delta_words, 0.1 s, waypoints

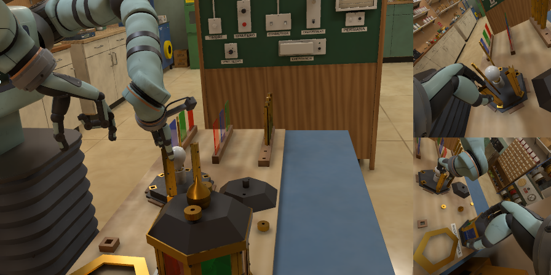R -198 202 568, 0 100 0, 91 0 41, 40, tips 13 3 104, 13 75 105, 5 37 62. L -116 347 841, 21 97 8, 37 0 -93, 16, tips 12 -20 105, 12 -59 106, 6 -37 60. Base. Camera 491, -3 35 94, 100 8 0

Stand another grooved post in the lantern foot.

R right 0 cw 1 open 1t500500501i500500500m500500500 L up 60 tipaway 0t500500500i500501500m500500502 B500500500
